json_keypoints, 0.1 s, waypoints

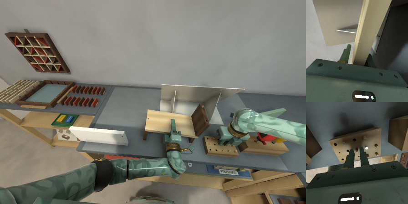R 403 -334 70, 0 0 -100, -1 -100 0, 17. L 475 -68 108, 100 3 0, 0 16 -99, 36. Base. Head 5 46. Camera 130 6 625, 70 6 -72, 8 -100 0
{"right": {"points": [402.9, -333.9, 189.8, 403.1, -315.5, 69.8, 402.6, -352.5, 69.8]}, "left": {"points": [354.8, -71.9, 107.2, 474.8, -63.8, 80.2, 474.8, -73.0, 135.3]}, "base": [0.0, 0.0, 0.000], "head": [0.081, 0.798]}

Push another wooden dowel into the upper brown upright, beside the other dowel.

{"right": {"points": [403.5, -334.3, 181.9, 403.2, -315.9, 61.9, 403.0, -353.0, 62.0]}, "left": {"points": [354.4, -72.3, 107.3, 474.5, -64.2, 80.7, 474.3, -73.2, 135.9]}, "base": [0.0, -0.1, 0.000], "head": [0.074, 0.798]}
